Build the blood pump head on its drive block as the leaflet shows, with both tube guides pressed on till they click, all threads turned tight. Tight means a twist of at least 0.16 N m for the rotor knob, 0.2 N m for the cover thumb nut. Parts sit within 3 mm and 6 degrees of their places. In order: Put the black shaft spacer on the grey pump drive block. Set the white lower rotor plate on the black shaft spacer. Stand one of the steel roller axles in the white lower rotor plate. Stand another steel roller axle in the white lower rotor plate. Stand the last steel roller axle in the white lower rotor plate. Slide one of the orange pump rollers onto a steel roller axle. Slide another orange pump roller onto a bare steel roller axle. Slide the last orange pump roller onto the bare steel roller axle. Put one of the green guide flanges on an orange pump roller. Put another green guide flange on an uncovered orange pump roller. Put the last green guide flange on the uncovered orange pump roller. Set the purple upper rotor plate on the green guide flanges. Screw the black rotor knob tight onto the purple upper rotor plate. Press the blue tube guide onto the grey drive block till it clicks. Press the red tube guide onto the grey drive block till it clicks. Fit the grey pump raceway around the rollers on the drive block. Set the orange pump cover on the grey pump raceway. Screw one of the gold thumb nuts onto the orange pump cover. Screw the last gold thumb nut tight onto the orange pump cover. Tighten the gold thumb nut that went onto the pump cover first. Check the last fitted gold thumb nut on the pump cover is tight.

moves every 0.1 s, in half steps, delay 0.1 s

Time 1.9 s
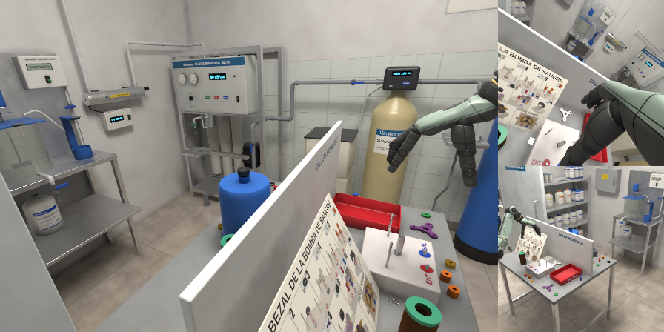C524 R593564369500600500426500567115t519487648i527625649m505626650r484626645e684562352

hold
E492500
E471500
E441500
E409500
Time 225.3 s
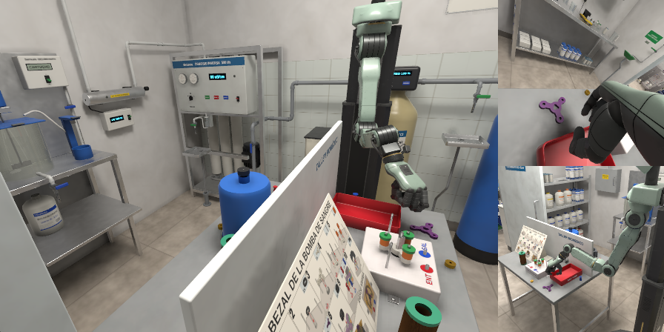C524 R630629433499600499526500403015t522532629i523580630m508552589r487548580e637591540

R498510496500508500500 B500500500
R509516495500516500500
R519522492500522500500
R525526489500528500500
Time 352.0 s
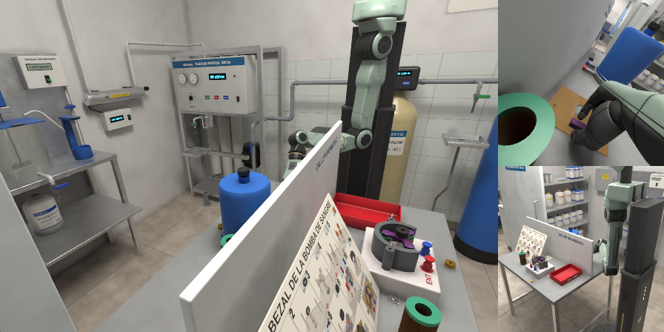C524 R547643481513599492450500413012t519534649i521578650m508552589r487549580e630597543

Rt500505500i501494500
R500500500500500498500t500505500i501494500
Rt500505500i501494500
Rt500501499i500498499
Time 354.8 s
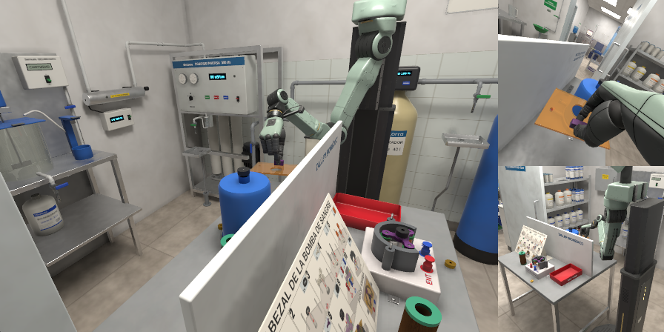C524 R522588464511597477456484412000t518544648i522569650m508554576r486552567e592586529

R484412448496484496500
R493416438497480494500
R502422431499478492500
R511430422501474494500
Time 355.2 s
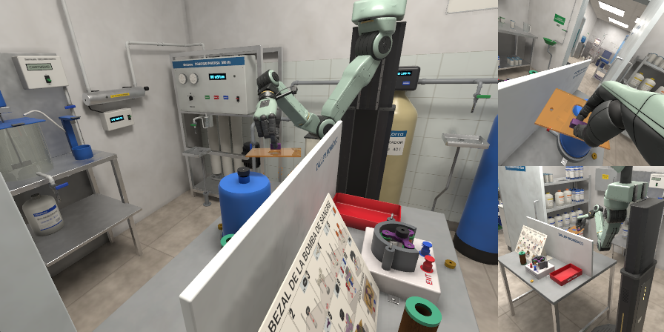C524 R518569452516596476467483407000t518544648i522569650m508554576r486552567e576575521

R519438417504472496500
R526448412506470499500
R533458407506470503500t510538481
R541470405505470507500
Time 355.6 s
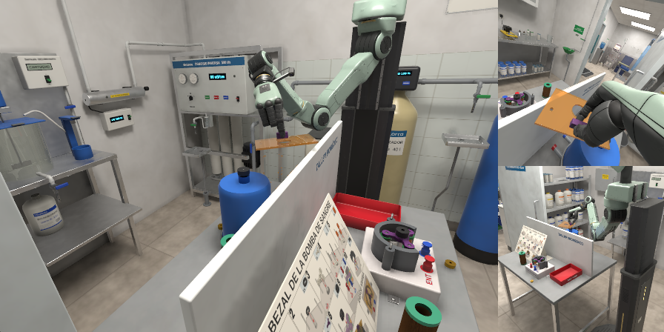C524 R523555434524596484487487402000t518544648i522569650m508554576r486552567e566560506

R548482408506470513500
R552492413506470517500
R557498419504470518500
R564504426502470518500
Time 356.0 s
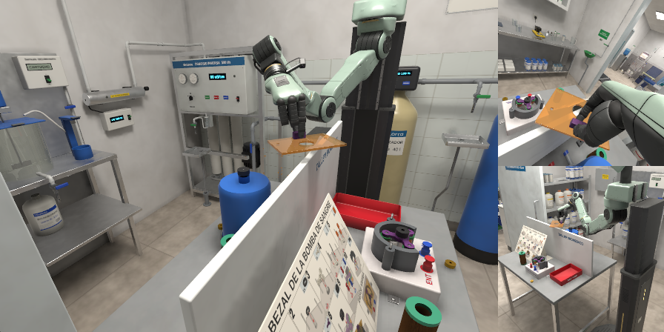C524 R533551414518598495512493401000t518544648i522569650m508554576r486552567e567548490

R569508434502468518500
R574518443502468514500
R577528449501468510500
R573542455503466506500
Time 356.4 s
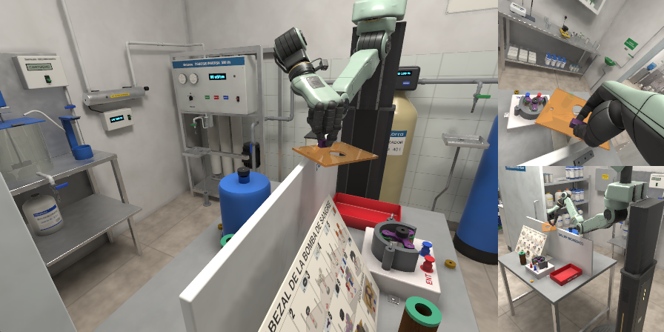C524 R547553399506600501537499407000t518544648i522569650m508554576r486552567e575545478

R570556462502464504500
R567568470504466500500
R564576478506468497500
R563580485504470496500
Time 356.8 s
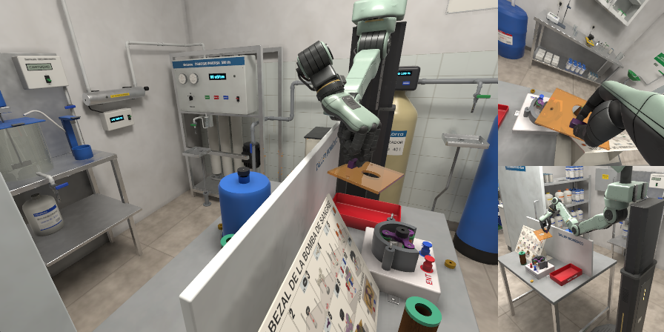C524 R563566391502600505560503420000t518544648i522569650m508554576r486552567e584546472

R559582489503470494500t510538482
R556584495505472491500
R556584499505474491500
R549578502503478492500
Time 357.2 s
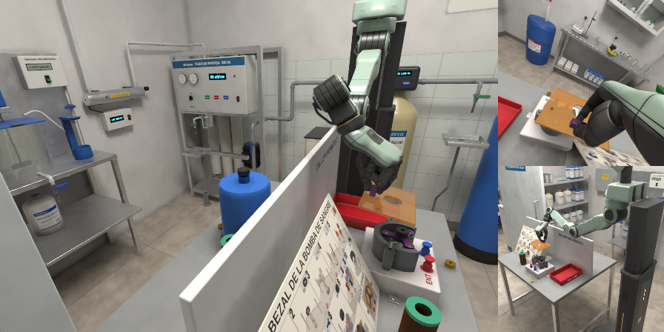C524 R577585388505599511577503437000t518544648i522569650m508554576r486552567e590548469

R541568505501482492500
R525554505500490496500
R513542505500496498500
R504522502
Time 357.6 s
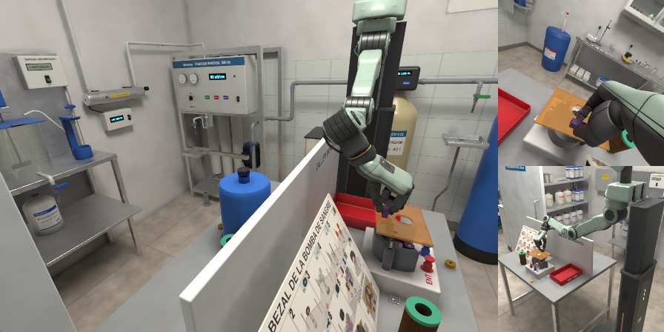C524 R586601389508599513585500448000t518544648i522569650m508554576r486552567e593549468

hold
hold
R500498502
Rt511538482
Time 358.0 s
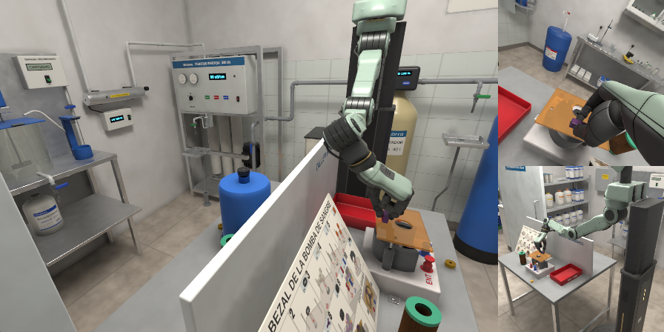C524 R586604389508599513586500448000t519544648i522569650m508554576r486552567e594549468

hold
R500504500502504498500
R500508502502510498500
R500508504500512498500
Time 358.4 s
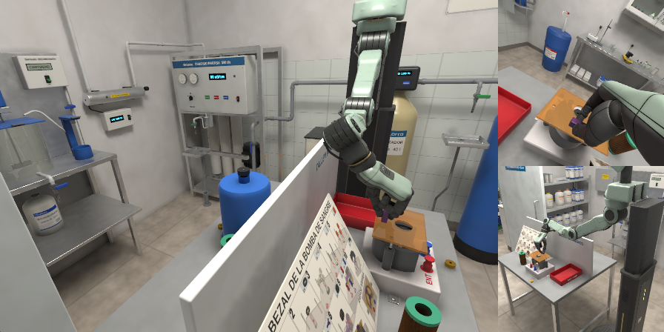C524 R587604389509599514585500447000t521544648i522569650m508554576r486552567e594550469

R502508502500512496500
R502504502
Rt506538482
hold
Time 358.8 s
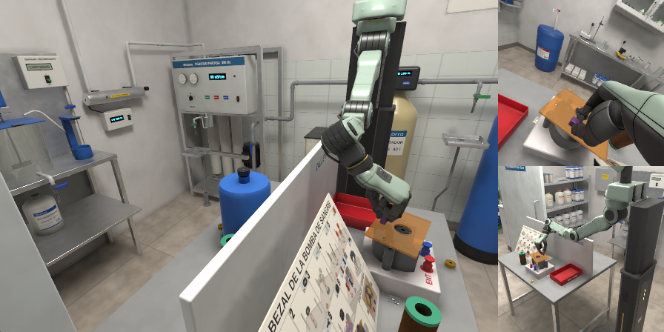C524 R587606390512598513581498441000t523544648i522569650m508554576r486552567e594553471

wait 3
R500496500t505538482
hold
R500498498500496500500
R500500498498490500500
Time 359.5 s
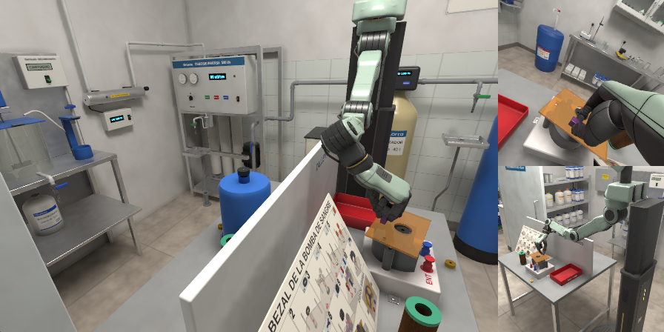C524 R587605390512598513581498441000t522544648i522569650m508554576r486552567e594553471

R500498500498486500500
R500500500500486498500
R500500498498488498500
R500500498498488500500t504537482i508460478
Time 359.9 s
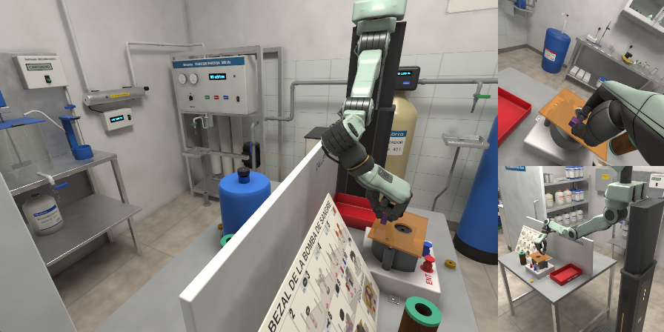C524 R587606390511598514586498449000t522544648i522569650m508554576r486552567e593549468

R500498498498486500500
R500498498500486500500
R500500500500488500500
R500498500498488498500
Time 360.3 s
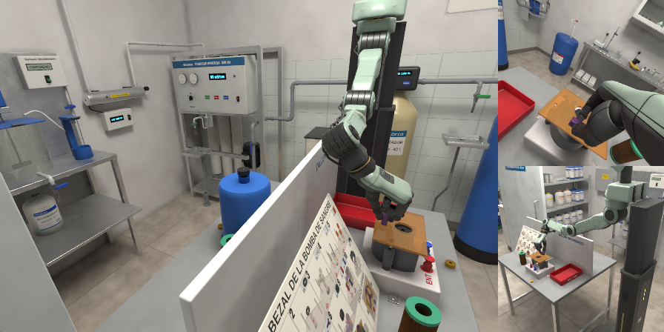C524 R587606389510599514591497458000t522544648i522569650m508554576r486552567e592542465

hold
R500498500
hold
hold
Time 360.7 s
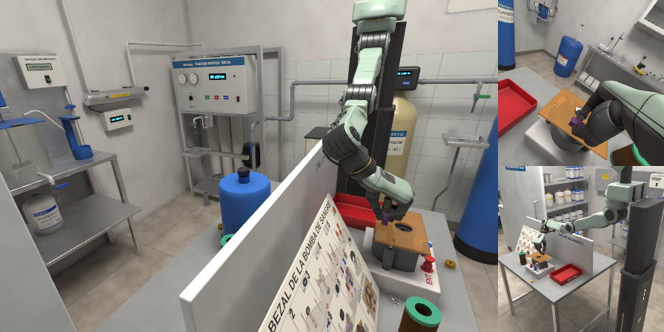C524 R587606389510599514593496463000t522544648i522569650m508554576r486552567e591538463

R500500500498504500500
R500500502498510502500
R500502504
R500506502
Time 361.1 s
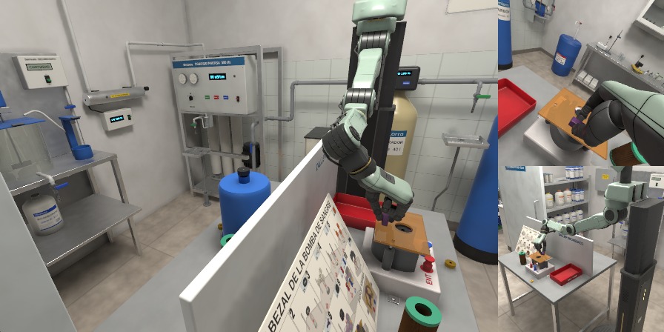C524 R587606389509599513591497459000t522544648i522569650m508554576r486552567e592543465

R500508500t503537483i508459477
R500506500
hold
hold
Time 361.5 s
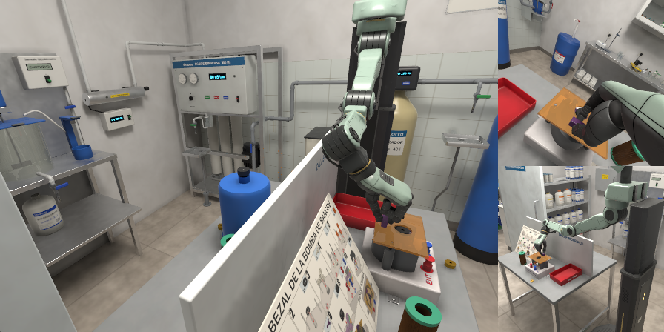C524 R587608389509599513591497459000t521543648i522569650m508554576r486552567e592544465

hold
R500504502
R500510502500502500500
R500516500
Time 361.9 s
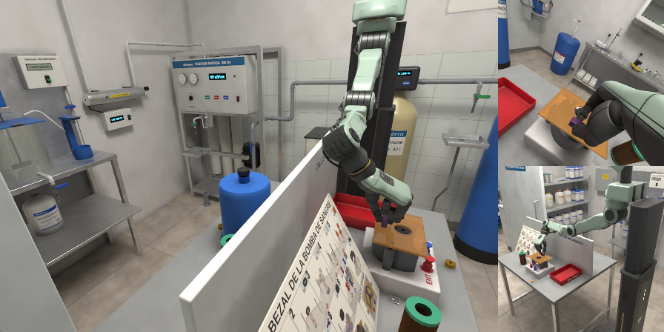C524 R587608389509599512591497459000t521543648i522569650m508554576r486552567e592544465

R500516500
R500512500
R500508500
hold
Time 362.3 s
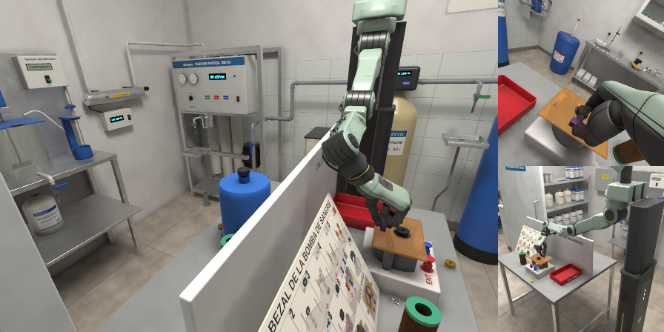C524 R587612389509599512591497458000t521543648i522569650m508554576r486552567e592543465

hold
R500502500t501520493i504478491
Rt500501500i500499500
Rt500499500i499500500
Ri499500500
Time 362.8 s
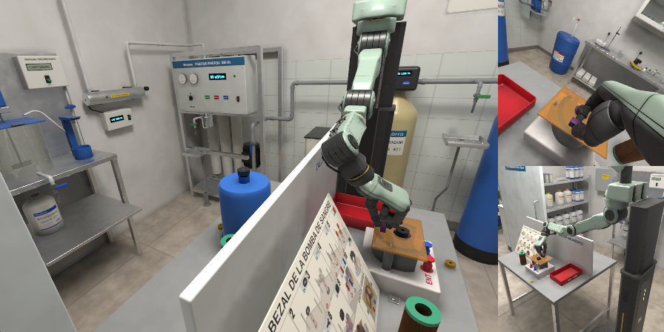C524 R587612389509599512590497458002t521541649i522570651m508554576r486552567e592543465

Rt500500499i500500499
Rt500500499i500501499
Rt500496499i500504499m500500501r500500501
Rt499494500i499506500m500500502r500498506
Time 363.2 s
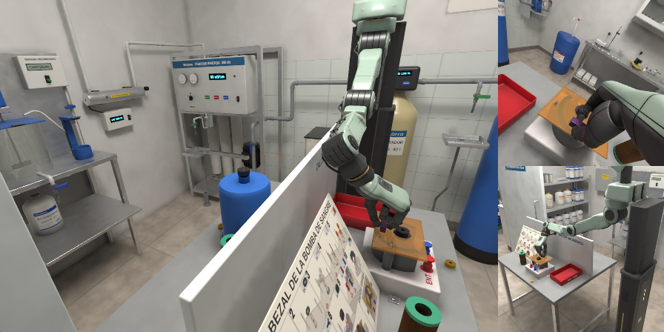C524 R587612389509599512591497458004t521540648i522572650m508554576r486552567e592543465

Rm500498508
Rt499498501i499502501m500499505r501499506
Rt499501500m500499508r501499506
Rt499501500i500499500m500500506r501499506
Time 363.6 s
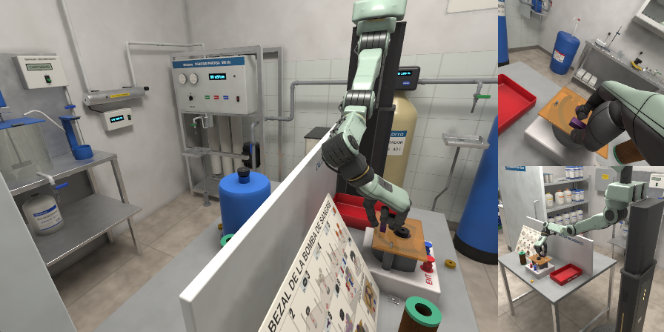C524 R587612389509599512591497458012t520535648i521577650m508552582r486550574e592543465

Rm500500506
Rr500500502
Rm500500502
R500494500r500500501
